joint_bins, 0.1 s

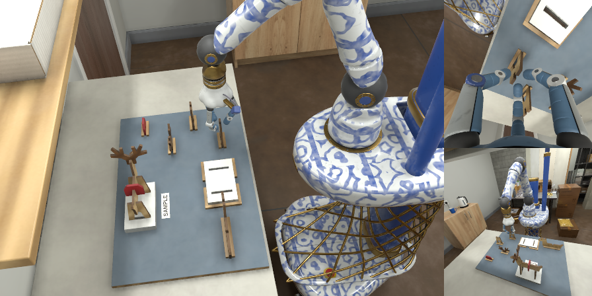R joints 14 16 4 120 -2 45 -9, 434 -72 948, 0 -1 -100, 100 1 0, 24, tips 0 -22 146, 16 9 146, -16 9 146. Torso joints 528. Base. Camera 463 806 1858, -3 -65 -76, -99 10 -6

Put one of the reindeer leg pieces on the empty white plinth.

128 131 128 128 128 125 128 32 128 128 128 127 128 128 129 128 128 128 128 128 128
